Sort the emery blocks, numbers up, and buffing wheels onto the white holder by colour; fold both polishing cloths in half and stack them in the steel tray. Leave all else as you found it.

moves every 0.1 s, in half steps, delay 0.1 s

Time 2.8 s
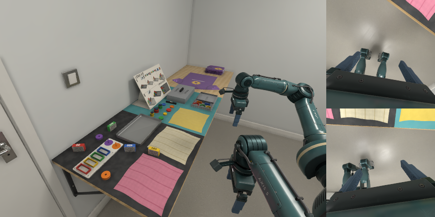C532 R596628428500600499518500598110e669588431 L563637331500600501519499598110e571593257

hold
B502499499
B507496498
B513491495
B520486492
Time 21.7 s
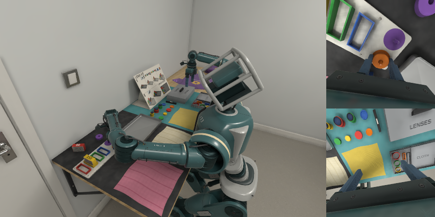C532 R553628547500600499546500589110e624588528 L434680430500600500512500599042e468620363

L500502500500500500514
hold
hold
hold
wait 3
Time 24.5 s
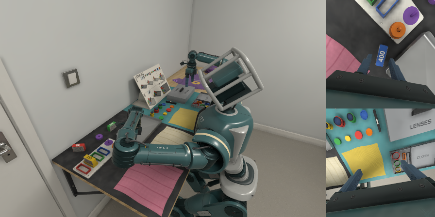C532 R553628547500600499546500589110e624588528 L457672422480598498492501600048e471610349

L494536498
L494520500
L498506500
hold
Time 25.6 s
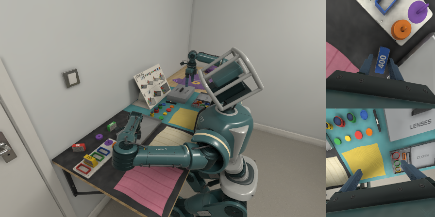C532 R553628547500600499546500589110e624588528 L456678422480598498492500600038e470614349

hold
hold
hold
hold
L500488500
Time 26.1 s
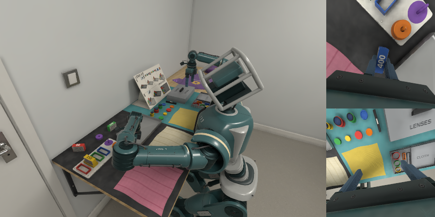C532 R553628547500600499546500589110e624588528 L456678422480598498492500600023e470614349

L498468500e504480498
L490442499
L478422496500502500500
L459428493500512500500
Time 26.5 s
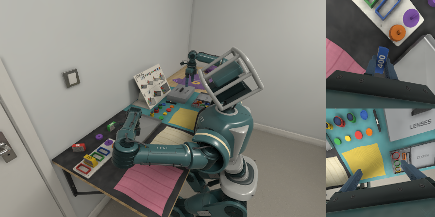C532 R553628547500600499546500589110e624588528 L455669422480598498492500600023e471610349

L439452491500524500500
L425478490500532500500
L423492490500534502500
L425498490500534502500
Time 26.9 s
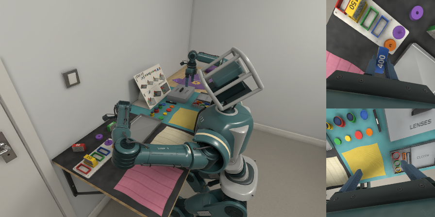C532 R553628547500600499546500589110e624588528 L442660420480598502511500599023e472608347

L425500490500534502500e498504504
L425502490500534502500
L427508490500534502500
L441522493500526500500
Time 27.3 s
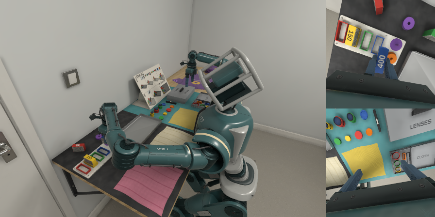C532 R553628547500600499546500589110e624588528 L426660418481598507535500594023e472610347

L463540495500514500500
L484540497500506502500
L494526498
L498512500
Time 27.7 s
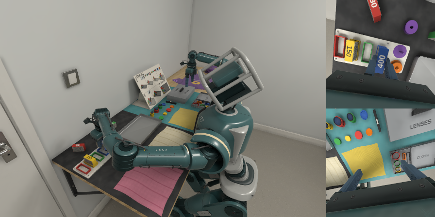C532 R553628547500600499546500589110e624588528 L418667417481598509544500590023e470614349

hold
L500502500
hold
hold
L504510498
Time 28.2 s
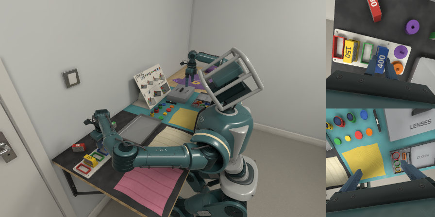C532 R553628547500600499546500589110e624588528 L418668417481598509544500590023e470615349

L506520498
L506524498
L502524500
L500524500
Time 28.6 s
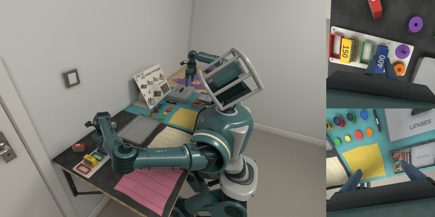C532 R553628547500600499546500589110e624588528 L419672417481598509544500590023e470617348

L500522500500502500500
L500514500
hold
hold
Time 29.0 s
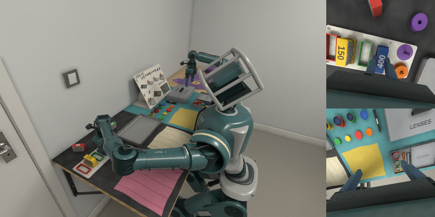C532 R553628547500600499546500589110e624588528 L419676417481598510545500590023e470618348

L500502500500500500510
hold
hold
hold
L502496500
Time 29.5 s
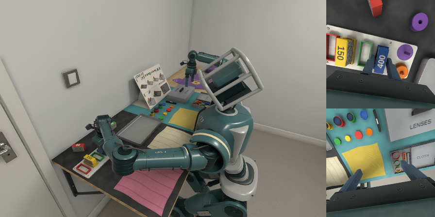C532 R553628547500600499546500589110e624588528 L419676417481598510545500590033e470619348

L502478500
L502454500500500500535e504472500
L501432510502500506500
L496426524505500514500
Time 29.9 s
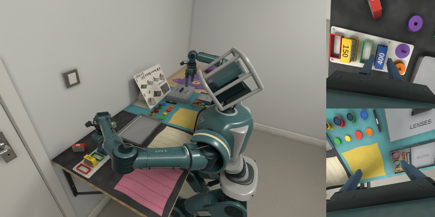C532 R553628547500600499546500589110e624588528 L419669417481598510544500590042e470616348

L486456545512500521500
L473488564516500529500
L466512579517500533500
L467516585515500533500
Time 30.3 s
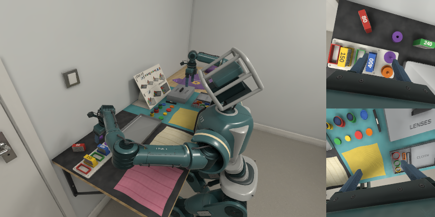C532 R553628547500600499546500589110e624588528 L416662427464592518544500590068e470613350

L470522579510500523500
L475524566507502511500e494508555
L483518543e497506540
L492506521502500502500
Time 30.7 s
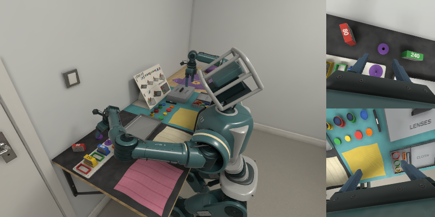C532 R553628547500600499546500589110e624588528 L410666443452584524545500589068e469615361

L498502504
L500500500500500502500
hold
hold
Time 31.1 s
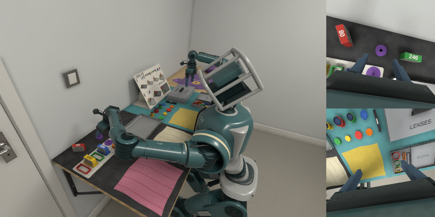C532 R553628547500600499546500589110e624588528 L409667444451584524545500589068e468616363

L486518505
L473538512
L467552517
L467550517
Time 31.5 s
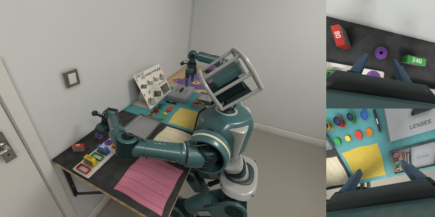C532 R553628547500600499546500589110e624588528 L406672446451584524545500589068e468618366

L473542514
L481534510
L490518505
L496506502
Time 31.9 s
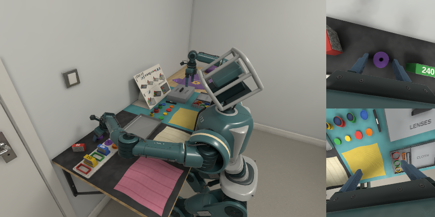C532 R553628547500600499546500589110e624588528 L400680448452584524545500589068e468625372

hold
hold
L500500500500500500460
L500500500500500500460
L500500500500500500460
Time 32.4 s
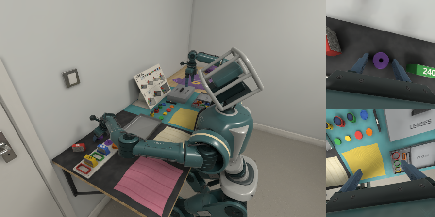C532 R553628547500600499546500589110e624588528 L400681449451584524545500589063e468625373

L500500500500500500460
L500500500500500500460
L500500500500500500490
L500486500500500500490
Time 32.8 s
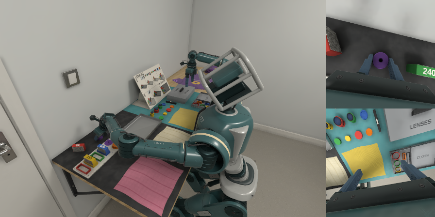C532 R553628547500600499546500589110e624588528 L400681449451584524545500589043e468625373

L502464498500500500490
L511438493e501464482
L527420482e501450464
L550430468e503452440
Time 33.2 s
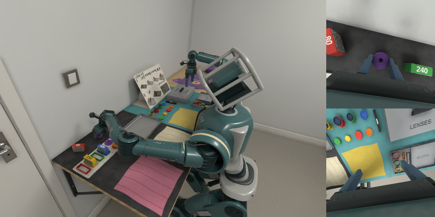C532 R553628547500600499546500589110e624588528 L401674448451584525545500589042e468621371

L571460454
L573494454
L555520463500500498500
L534530479
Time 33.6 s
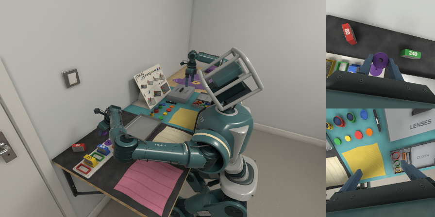C532 R553628547500600499546500589110e624588528 L414664440451584525545500589042e469614357

L517524489
L508512495
L504506498
hold
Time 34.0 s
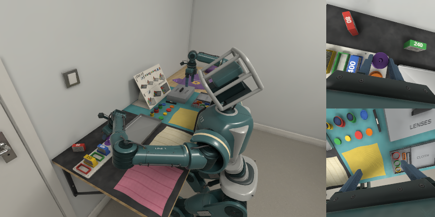C532 R553628547500600499546500589110e624588528 L419668437451584525545500589042e469616352

hold
hold
L502508500
L502518500
L502522498
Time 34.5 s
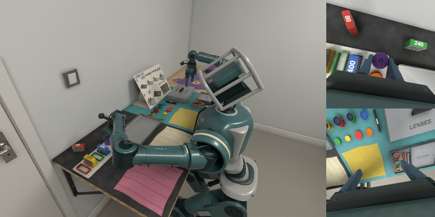C532 R553628547500600499546500589110e624588528 L419669437452584525545500589042e469616352

L500520498
L500524500
L500530500e498508504
L500530500e498508504
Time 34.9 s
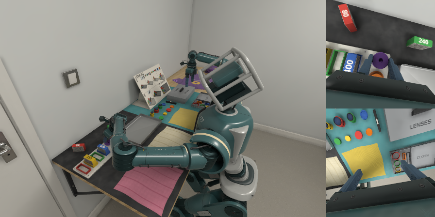C532 R553628547500600499546500589110e624588528 L419674436452584525545500589042e469618352

L500524500e498508504
L500516500e500504500
hold
hold
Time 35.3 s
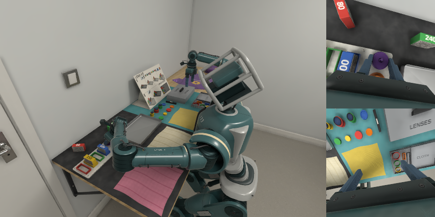C532 R553628547500600499546500589110e624588528 L419679436451584525545500589042e469620353

hold
L502506500500500498513
hold
hold
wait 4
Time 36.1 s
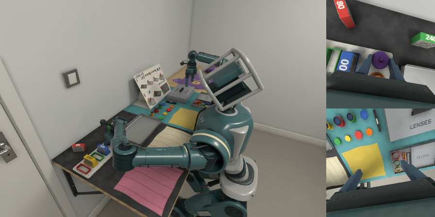C532 R553628547500600499546500589110e624588528 L419679436451584524545500589050e469620353

hold
L504494502
L508478499
L510452495
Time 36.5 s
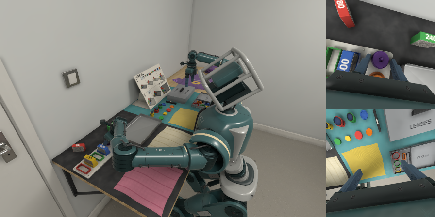C532 R553628547500600499546500589110e624588528 L420678436452584524545500589055e469620352

L515432491
L517428507500500500532
L513438535500502500500
L505458566e497474558
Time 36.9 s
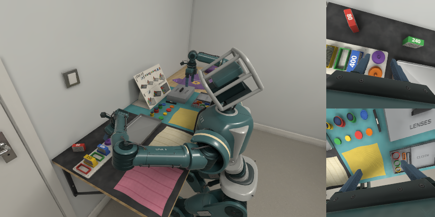C532 R553628547500600499546500589110e624588528 L423665437452584525545499589063e470615350

L499482586
L494498597500502500500
L494510599
L493516589
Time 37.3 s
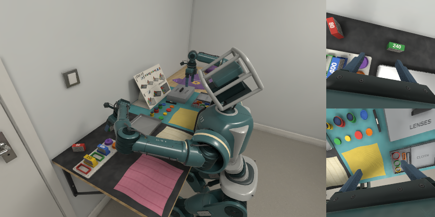C532 R553628547500600499546500589110e624588528 L422661455452584525546500589087e469612366

L496520573
L496518548
L498510526
hold
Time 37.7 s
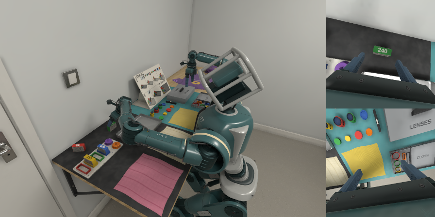C532 R553628547500600499546500589110e624588528 L422665469453584525546500589087e471615383

L498500502
hold
hold
hold
L489514507
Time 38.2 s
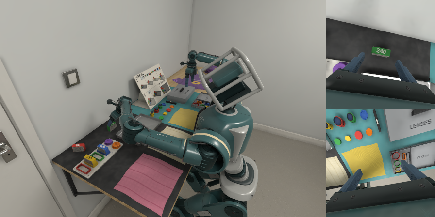C532 R553628547500600499546500589110e624588528 L422665469452584526547500589087e471616384

L475528514498498502500
L469538517e509520533
L471540514e509520531
L477536510
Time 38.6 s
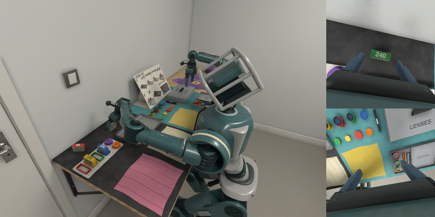C532 R553628547500600499546500589110e624588528 L417670472452584524546501589087e472619389

L483530509
L491516507
hold
L500500500
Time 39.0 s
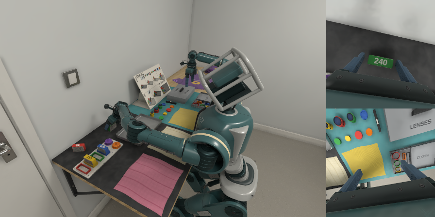C532 R553628547500600499546500589110e624588528 L413676474451584524546501589087e473623393

hold
L500500500500500500460
L500500500500500500460
L500500500500500500460
L500500500500500500460
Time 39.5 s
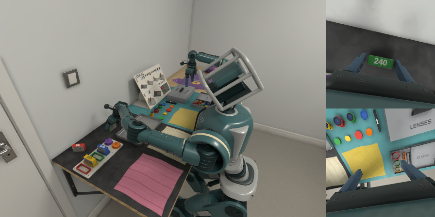C532 R553628547500600499546500589110e624588528 L413676474451584524546501589074e473623393

L500500500500500500460
L500500500500500500490
L500496500500500500490
L500476498500500500490
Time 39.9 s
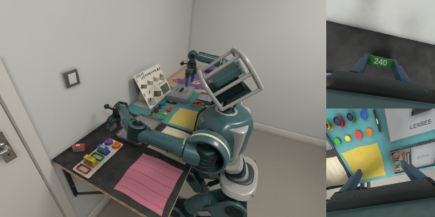C532 R553628547500600499546500589110e624588528 L413676474451584524546501589063e473623393

L502450494500498500500
L502426478500494500500
L503416462500490500500
L500440450500478500500e495458462
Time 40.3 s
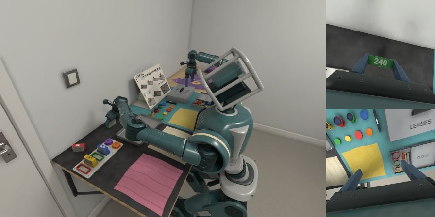C532 R553628547500600499546500589110e624588528 L414664470450584523543501590063e473618391

L498474446500468500500e496470474
L496494446500464500500
L496500448500462500500
L496500448500462500500
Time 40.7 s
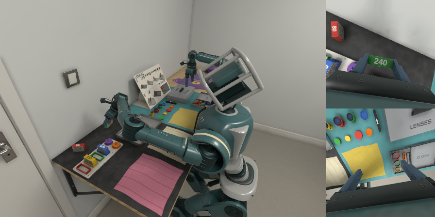C532 R553628547500600499546500589110e624588528 L413658459446584512522500598063e472612384

L496500448500462500500
L498500448500462498500
L498502448500462498500
L498500448500462500500e499492492
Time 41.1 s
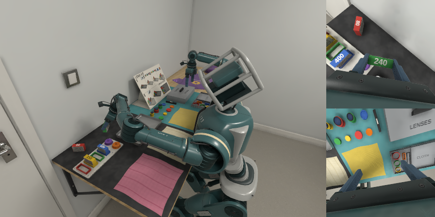C532 R553628547500600499546500589110e624588528 L413659448446584497494500600063e471611381

L498500448498462500500e503488490
L500500448498464500500
L500502448500464500500
L500502448500462500500
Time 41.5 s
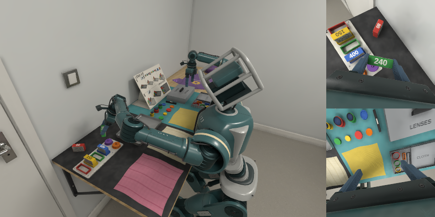C532 R553628547500600499546500589110e624588528 L413659437449584482467500594063e471609379

L500500448500462500500
L500500448500462500500
L500500448500462500500
L500500450500462500500
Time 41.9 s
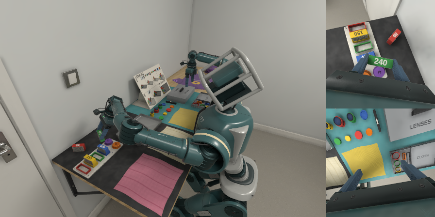C532 R553628547500600499546500589110e624588528 L413659426456584469442500581063e471610376

L502500450498464500500
L502500450498464500500
L502502450500462500500e499498492
L502506450500462500500
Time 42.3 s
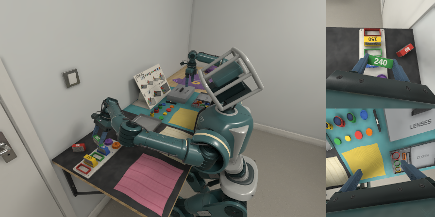C532 R553628547500600499546500589110e624588528 L413659415466584457422500562063e470610374

L500510452500466500500
L501530464500478500500
L500544478500488500500
L501538490
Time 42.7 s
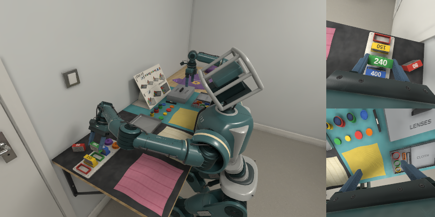C532 R553628547500600499546500589110e624588528 L413663406476584451411500545063e470612372

L500522496
L500508498
L500504498
hold
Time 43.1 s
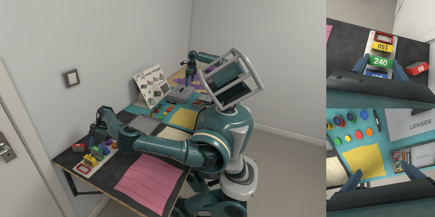C532 R553628547500600499546500589110e624588528 L413668405476584451410500544063e469615371

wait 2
L500508498
L500518498500502500500
L498522498
L498518498
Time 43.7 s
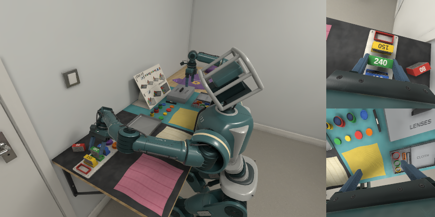C532 R553628547500600499546500589110e624588528 L413670405476584451410500544063e469616370

L500520500
L500520500
L500514500
hold
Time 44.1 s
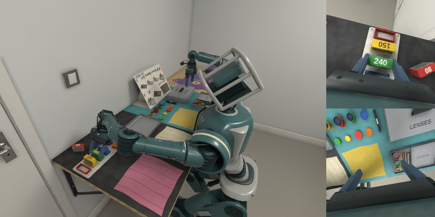C532 R553628547500600499546500589110e624588528 L413674405476584451410500544063e468618370

hold
L500504500500500500513
hold
hold
